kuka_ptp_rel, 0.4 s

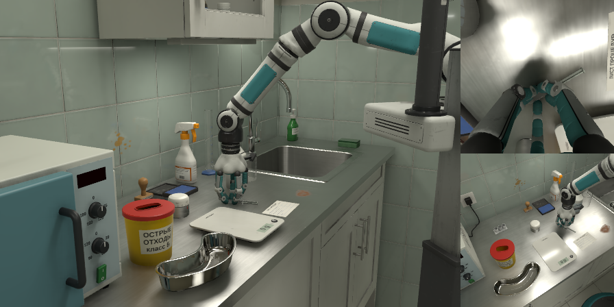R joints -59 65 75 0 40 -97, 383 538 16, -1 0 -100, -91 42 0, 21, tips 0 -9 147, 13 -5 148, 13 19 147, -13 19 147, -14 -6 147. Torso joints 883. Camera -957 875 490, 94 -24 -23, -24 -97 -1

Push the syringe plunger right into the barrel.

PTP_REL {A1 -0.01, A2 0.03, A3 -0.06, A4 -0.01, A5 0.04, A6 0.02}
GRIP(6.0)
SET_thumb({thumb_x 0.0, thumb_y 2.5, thumb_z 0.4})
SET_index({index_x -6.1, index_y 1.5, index_z 1.8})
SET_ring({ring_x 0.0, ring_y 0.0, ring_z 0.9})
SET_little({little_x 5.5, little_y 1.5, little_z 0.9})
